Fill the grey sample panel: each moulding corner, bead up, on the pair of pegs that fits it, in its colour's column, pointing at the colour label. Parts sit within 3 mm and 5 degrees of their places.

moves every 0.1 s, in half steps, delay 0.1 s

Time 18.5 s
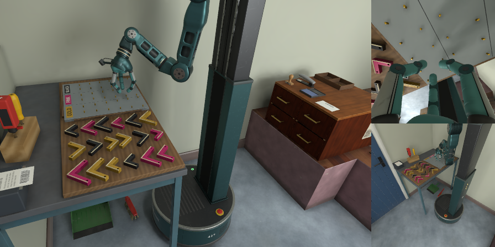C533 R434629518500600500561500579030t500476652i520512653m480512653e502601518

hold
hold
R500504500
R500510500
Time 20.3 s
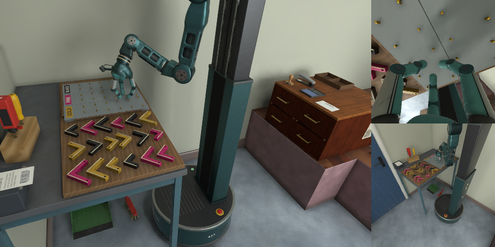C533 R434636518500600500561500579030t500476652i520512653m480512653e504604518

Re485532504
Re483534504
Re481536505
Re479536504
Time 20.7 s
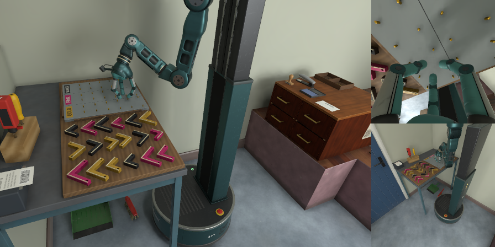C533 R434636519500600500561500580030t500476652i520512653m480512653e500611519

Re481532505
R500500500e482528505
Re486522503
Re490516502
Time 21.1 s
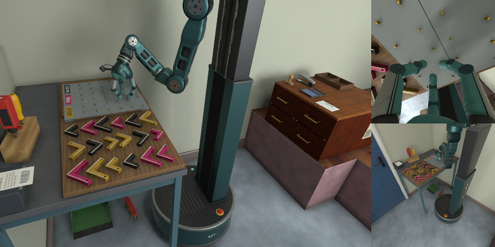C533 R434636518500600500561500580030t500476652i520512653m480512653e497617520

hold
hold
hold
hold
R498502488500498500500
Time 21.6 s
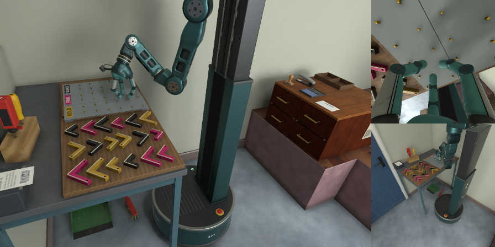C533 R434636519500600500561500580030t500476652i520512653m480512653e496618520

R497502472500496500500
R493502440500494500500
R487500409500490500500
R484500386500486500500
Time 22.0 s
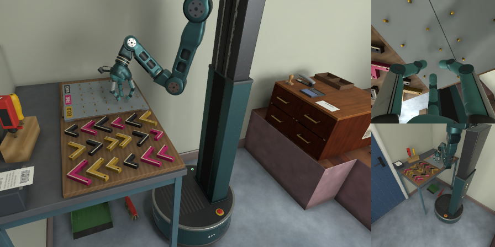C533 R433636509500600500558500582030t500476652i520512653m480512653e495618517

R483500377500484500500
R482502375499484502500
R483502373497484501500
R483500373497484501500
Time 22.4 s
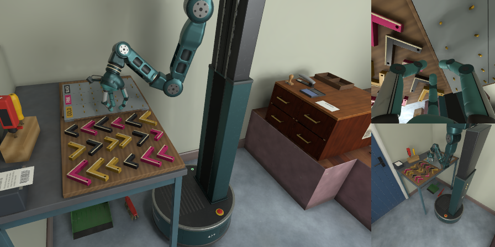C533 R429637483500600501548499588030t500476652i520512653m480512653e490616509

R483500373498484499500
R483500373498484499500
R482500375499484502500
R481500372497484501500
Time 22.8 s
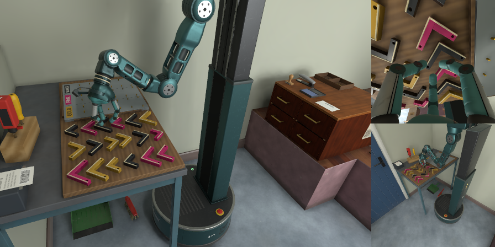C533 R426637456501600501537499593030t500476652i520512653m480512653e481611497

R481500372497484501500
R480500374497484501500
R480500374497484501500
R482500375497484501500
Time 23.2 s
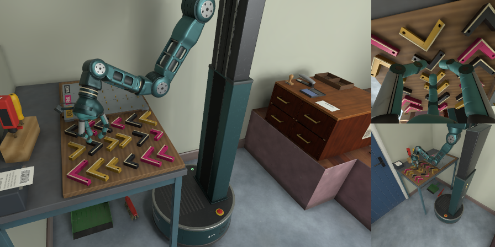C533 R422637429501600501526499597030t500476652i520512653m480512653e473602481

R481500378499486502500
R482500390499486502500
R484500406497488501500
R488502432497492501500
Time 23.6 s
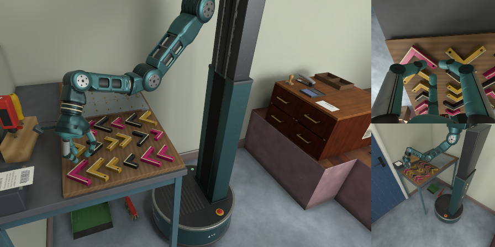C533 R419637404501600502515498599030t500476652i520512653m480512653e466585465

R491504455497494501500
R494510478
R496514494
R498514499
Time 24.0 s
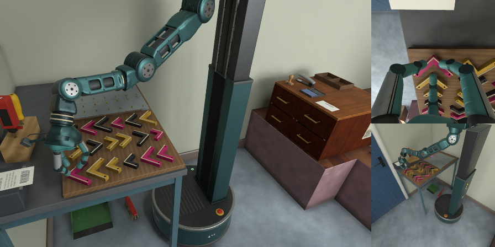C533 R418639395500600501511499599030t500476652i520512653m480512653e464577461

R498510499
hold
hold
hold
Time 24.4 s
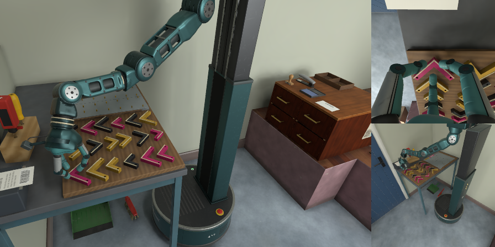C533 R418641395500600501511499599030t500476652i520512653m480512653e464577461

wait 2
R497506503
R494512504t500503500i497498500m503498500
R497516503t500505500i495497500m505497500
R499520502t500505500
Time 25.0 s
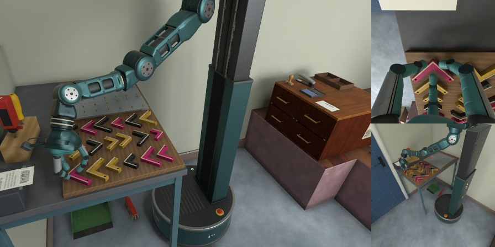C533 R417643395500600501511499599026t500478652i518510653m482510653e463577461

R500516500t500505500i495497500m505497500
R500510500t500505500i495497500m505497500
Rt500503498i495497497m506497497
Rt500510495i486492491m515491491
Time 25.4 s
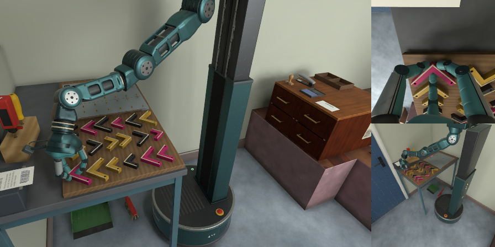C533 R417645395500600500511500599019t500482653i515509654m485509654e463576460

Rt500516491i478487485m523487484
Rt500518490i476486484m524486483
R501492498t500512494i483491490m518490489
R500482500t500511495i484491491m517490490
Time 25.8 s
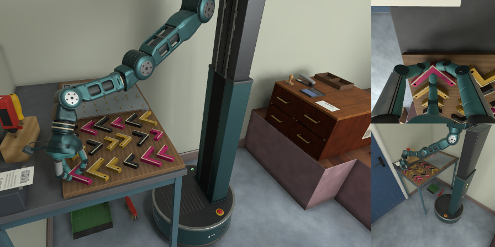C533 R417645395500600501511499599016t500484651i514508652m486508652e463576460

R500474500
R499468502
R500466509
R502470520
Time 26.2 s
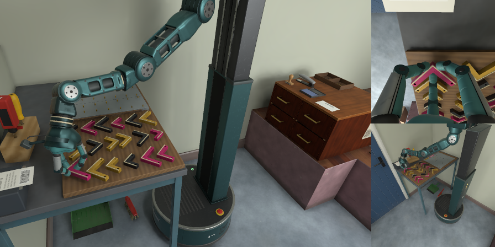C533 R417638396500600500511500599016t500483652i514508652m486508652e464579462

R504482541t500512494i483491490m518489489
R506490557t500514493i480489488m521488487
R506496557t500516492i478488486m523487485
R504498545t500517491i477488485m524486484
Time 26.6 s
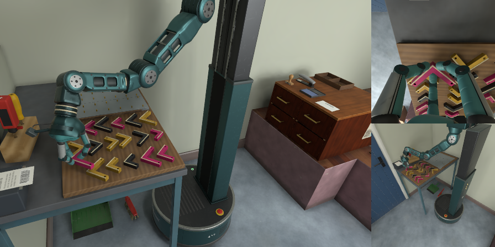C533 R418635406500600500511500599016t500484651i514508652m486508652e467589469

R503500529
R501500513t500514493i480489488m521488487
Rt500510495i484492491m517490490
R500500500i484492491
